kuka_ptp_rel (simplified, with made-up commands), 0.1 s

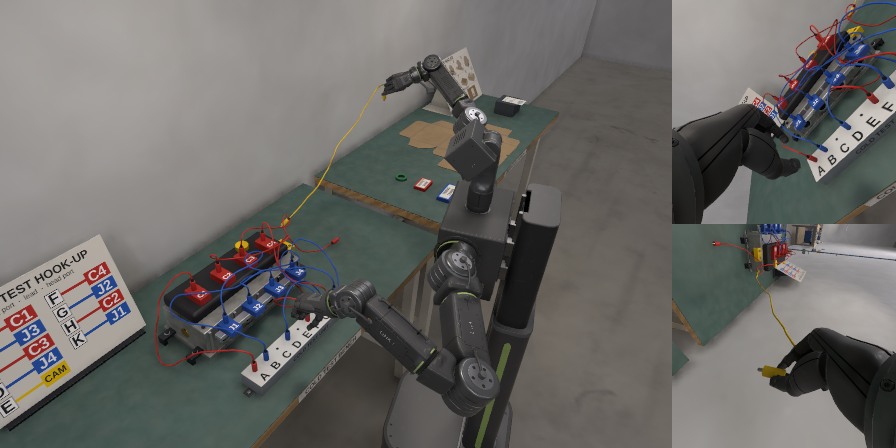R joints 147 70 -126 38 141 -80 -120, 503 -626 424, 78 -23 -58, 32 95 6, 2, tips 14 29 105, 13 51 106, 6 37 53, -8 36 47, -18 35 43. L joints 112 115 -90 132 85 -59 -2, 380 425 235, 30 12 -95, -92 29 -25, 15, tips 13 -20 105, 13 -59 106, 6 -37 62, -8 -34 55, -18 -33 50. Torso joints 654. Base. Camera -3 1204 1137, 29 -76 -58, -93 -37 1

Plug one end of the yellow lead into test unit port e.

R: PTP_REL {A1 2.19, A2 1.38, A3 0.91, A4 1.88, A5 -2.85, A6 0.86, A7 1.03}
R: GRIP(0.0)
L: GRIP(14.9)
